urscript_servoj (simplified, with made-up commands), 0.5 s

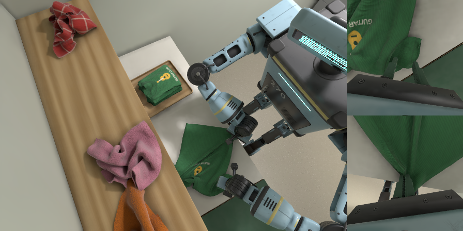R joints 91 9 -109 115 -118 78 87, 273 12 23, -1 1 -100, 41 -91 -1, 3. L joints 101 40 -107 103 -103 69 -76, 456 195 44, -1 -1 -100, -61 79 0, 40. Torso joints 450. Base. Camera 679 77 1044, -17 -30 -94, -88 47 0
right: servoj([1.5960, 0.1611, -1.9089, 1.9996, -2.0534, 1.3691, 1.5238])
right: rq_move(247)
left: servoj([1.7706, 0.6990, -1.8745, 1.7921, -1.7950, 1.1988, -1.3291])
left: rq_move(162)
set_torso([0.450])
set_base([0.000, 0.000, 0.0000])

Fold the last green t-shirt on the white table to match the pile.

right: rq_move(252)
left: servoj([1.7517, 0.6970, -1.8819, 1.7802, -1.8116, 1.1805, -1.3475])
